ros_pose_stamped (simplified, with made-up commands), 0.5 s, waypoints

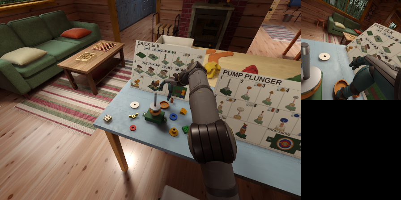R 527 316 886, -23 21 -95, 69 73 -1, 69, tips 13 -2 105, 20 80 105, 5 80 106. Base. Head 22 44. Camera 16 190 1342, 67 27 -69, 37 -93 0
pose: {position: {x: 0.5274, y: 0.3158, z: 0.8858}, orientation: {x: -0.365, y: -0.918, z: -0.055, w: 0.147}}
gripper: {position: 0.0690}
thumb: {thumb_x: 0.0131, thumb_y: -0.0016, thumb_z: 0.1046}
index: {index_x: 0.0205, index_y: 0.0801, index_z: 0.1055}
middle: {middle_x: 0.0054, middle_y: 0.0799, middle_z: 0.1056}
base: {forward: 0.0000, left: 0.0000, turn_left: 0.000}
head: {pan: 0.384, tilt: 0.766}

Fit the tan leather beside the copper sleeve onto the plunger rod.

pose: {position: {x: 0.5409, y: 0.3134, z: 0.7957}, orientation: {x: -0.352, y: -0.923, z: -0.055, w: 0.144}}
gripper: {position: 0.0687}
thumb: {thumb_x: 0.0131, thumb_y: -0.0001, thumb_z: 0.1046}
index: {index_x: 0.0204, index_y: 0.0792, index_z: 0.1054}
middle: {middle_x: 0.0054, middle_y: 0.0790, middle_z: 0.1056}
base: {forward: -0.0001, left: -0.0001, turn_left: 0.000}
head: {pan: 0.384, tilt: 0.768}
